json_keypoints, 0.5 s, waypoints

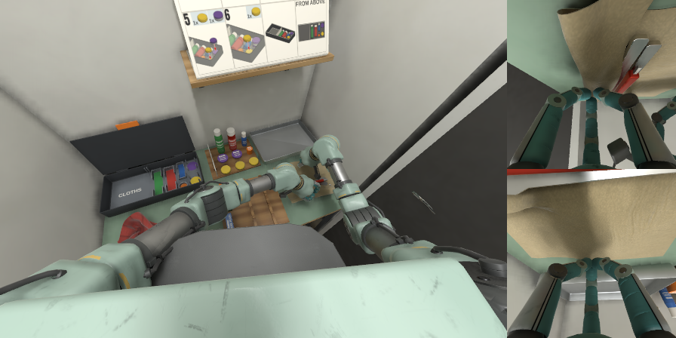R 598 -294 839, 41 5 -91, 34 92 21, 0, tips 0 -7 147, 6 5 147, -7 4 148. L 432 -297 839, 8 -64 -77, 81 49 -32, 5, tips 0 12 148, 8 -5 146, -9 -5 147. Base. Head -5 55. Camera 98 -9 1532, 57 -5 -82, -9 -100 0
{"right": {"points": [548.4, -300.2, 948.2, 594.3, -302.9, 836.9, 601.2, -284.6, 841.1], "thumb": [0.0, -7.0, 146.5], "index": [6.0, 4.7, 147.2], "middle": [-7.1, 4.2, 147.6]}, "left": {"points": [422.4, -220.8, 930.7, 442.0, -291.3, 834.7, 421.8, -303.3, 842.6], "thumb": [0.0, 12.0, 147.8], "index": [8.2, -4.6, 146.3], "middle": [-8.6, -4.9, 146.7]}, "base": [0.0, 0.0, 0.000], "head": [-0.087, 0.959]}

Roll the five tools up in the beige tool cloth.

{"right": {"points": [566.7, -294.8, 951.0, 581.8, -321.7, 830.6, 607.3, -262.0, 838.1], "thumb": [0.0, -30.9, 146.0], "index": [26.3, 15.8, 146.9], "middle": [-26.3, 16.3, 147.2]}, "left": {"points": [422.5, -221.2, 929.8, 441.6, -291.7, 833.9, 422.0, -303.4, 841.6], "thumb": [0.0, 10.3, 146.4], "index": [8.4, -4.4, 146.4], "middle": [-8.8, -5.0, 146.8]}, "base": [0.1, 0.1, 0.001]}
